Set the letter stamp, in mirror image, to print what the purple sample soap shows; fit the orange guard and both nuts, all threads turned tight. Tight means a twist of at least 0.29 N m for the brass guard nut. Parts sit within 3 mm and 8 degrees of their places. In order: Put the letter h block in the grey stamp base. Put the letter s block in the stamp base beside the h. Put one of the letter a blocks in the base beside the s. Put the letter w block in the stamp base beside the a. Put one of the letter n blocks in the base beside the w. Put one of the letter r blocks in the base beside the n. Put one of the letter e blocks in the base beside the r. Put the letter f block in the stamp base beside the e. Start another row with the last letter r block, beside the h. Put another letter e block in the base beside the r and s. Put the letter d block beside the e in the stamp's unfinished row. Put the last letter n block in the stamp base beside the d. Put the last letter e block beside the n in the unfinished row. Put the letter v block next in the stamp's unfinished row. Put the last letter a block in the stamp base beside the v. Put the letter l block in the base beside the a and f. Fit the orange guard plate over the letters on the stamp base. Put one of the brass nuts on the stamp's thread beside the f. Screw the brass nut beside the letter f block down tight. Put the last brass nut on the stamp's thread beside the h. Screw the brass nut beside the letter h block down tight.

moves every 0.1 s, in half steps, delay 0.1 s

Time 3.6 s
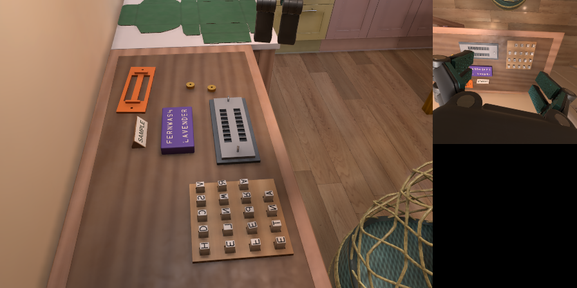C544 R520547367499600499483499402112e605449442

hold
R500502498500498500500
R498506496500492498500
R494522488500478496500
R488540476500458492500
R482560466500438488500
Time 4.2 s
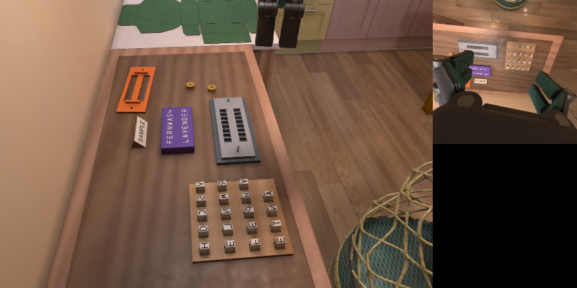C544 R520550365502600500495500400112e599453443

R477574458502422484500e400576493
R473580456506414484500e396586479
R471582456508412484500e405586463
R471582458510412486500e419582449
